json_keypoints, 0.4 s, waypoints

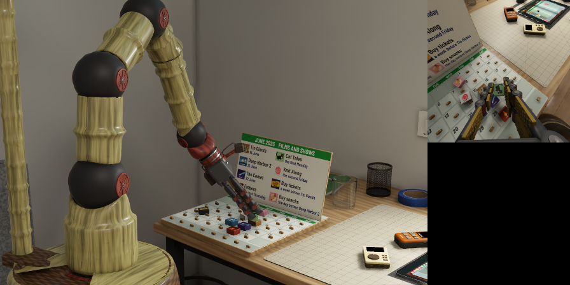R 593 -58 85, 35 -50 -79, -82 -58 0, 25. Base. Camera -1053 -1011 785, 81 53 -26, 55 -84 -1
{"arm": {"points": [551.4, 2.0, 179.9, 611.5, -44.9, 84.6, 575.0, -70.7, 84.8]}, "base": [0.0, 0.0, 0.000]}

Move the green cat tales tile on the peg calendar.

{"arm": {"points": [552.6, 5.2, 181.9, 623.9, -12.6, 85.4, 606.8, -44.1, 85.3]}, "base": [0.1, 0.0, 0.000]}
